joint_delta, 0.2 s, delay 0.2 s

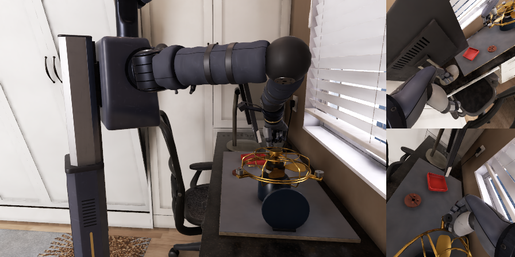R joints 99 56 -119 114 65 -34 31, 535 -180 144, 0 0 -100, 76 65 0, 8, tips 13 31 124, 15 64 125, 7 45 63, -11 43 56, -22 42 51. L joints 82 98 -64 134 98 -65 8, 410 320 325, -1 0 -100, -87 49 1, 56, tips 15 -11 125, 24 -82 125, 6 -82 125, -10 -40 66, -22 -39 59. Torso joints 709. Base. Camera -117 -932 454, 40 89 -23, 91 -42 -2

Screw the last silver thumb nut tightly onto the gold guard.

R431459570570252243996492t507519494i503483494m500500500r500500500l500500500 L498502497499499505497501t500500500i500500500m500500500r500500500l500500500 T502
